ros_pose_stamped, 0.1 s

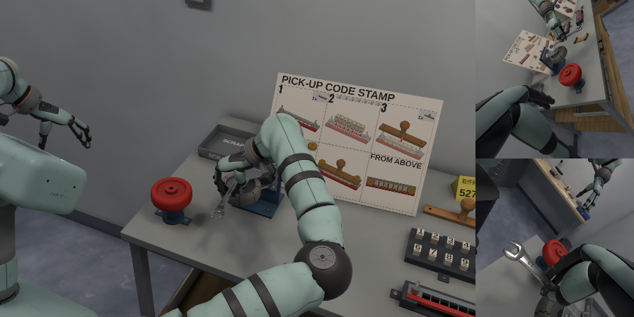R 559 -174 1004, 3 4 -100, -7 100 4, 9, tips 13 28 104, 17 50 105, 3 50 105. L 480 200 1056, -1 0 -100, -64 76 0, 81, tips 13 10 103, 18 -89 104, 3 -90 105. Base. Camera -156 -493 1682, 74 31 -60, 41 -91 3
right_pose: {position: {x: 0.5594, y: -0.1739, z: 1.0037}, orientation: {x: -0.032, y: 0.999, z: 0.019, w: 0.014}}
right_gripper: {position: 0.0092}
right_thumb: {thumb_x: 0.0126, thumb_y: 0.0281, thumb_z: 0.1043}
right_index: {index_x: 0.0173, index_y: 0.0499, index_z: 0.1052}
right_middle: {middle_x: 0.0031, middle_y: 0.0499, middle_z: 0.1053}
left_pose: {position: {x: 0.4800, y: 0.2005, z: 1.0558}, orientation: {x: 0.343, y: -0.939, z: -0.001, w: 0.003}}
left_gripper: {position: 0.0806}
left_thumb: {thumb_x: 0.0127, thumb_y: 0.0104, thumb_z: 0.1033}
left_index: {index_x: 0.0178, index_y: -0.0891, index_z: 0.1042}
left_middle: {middle_x: 0.0034, middle_y: -0.0896, middle_z: 0.1052}
base: {forward: 0.0000, left: 0.0000, turn_left: 0.000}

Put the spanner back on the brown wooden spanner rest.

right_pose: {position: {x: 0.5604, y: -0.1818, z: 1.0152}, orientation: {x: 0.042, y: 0.999, z: 0.017, w: 0.014}}
right_gripper: {position: 0.0000}
right_thumb: {thumb_x: 0.0137, thumb_y: 0.0373, thumb_z: 0.1010}
right_index: {index_x: 0.0170, index_y: 0.0435, index_z: 0.1032}
right_middle: {middle_x: 0.0033, middle_y: 0.0457, middle_z: 0.1036}
left_pose: {position: {x: 0.4798, y: 0.2006, z: 1.0558}, orientation: {x: 0.343, y: -0.939, z: -0.001, w: 0.003}}
left_thumb: {thumb_x: 0.0127, thumb_y: 0.0103, thumb_z: 0.1033}
left_index: {index_x: 0.0178, index_y: -0.0890, index_z: 0.1043}
base: {forward: 0.0001, left: 0.0000, turn_left: 0.000}
